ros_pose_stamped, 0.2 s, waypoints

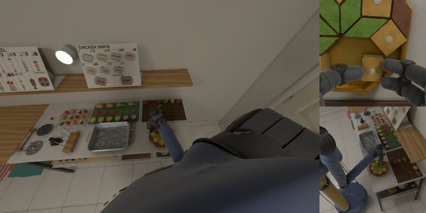R 540 -228 36, 0 0 -100, 48 88 0, 27, tips 0 -26 158, 15 24 160, -15 24 161. Base. Head -29 52. Camera 120 -41 949, 54 -30 -78, -48 -88 0
pose: {position: {x: 0.5403, y: -0.2278, z: 0.0360}, orientation: {x: -0.246, y: -0.969, z: -0.001, w: 0.002}}
gripper: {position: 0.0270}
thumb: {thumb_x: 0.0000, thumb_y: -0.0260, thumb_z: 0.1585}
index: {index_x: 0.0152, index_y: 0.0235, index_z: 0.1600}
middle: {middle_x: -0.0152, middle_y: 0.0236, middle_z: 0.1605}
base: {forward: 0.0000, left: 0.0000, turn_left: 0.000}
head: {pan: -0.500, tilt: 0.900}

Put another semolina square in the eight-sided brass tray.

pose: {position: {x: 0.5405, y: -0.2278, z: 0.0383}, orientation: {x: -0.246, y: -0.969, z: -0.001, w: 0.002}}
gripper: {position: 0.0332}
thumb: {thumb_x: 0.0000, thumb_y: -0.0295, thumb_z: 0.1585}
index: {index_x: 0.0152, index_y: 0.0276, index_z: 0.1600}
middle: {middle_x: -0.0152, middle_y: 0.0276, middle_z: 0.1605}
head: {pan: -0.498, tilt: 0.900}
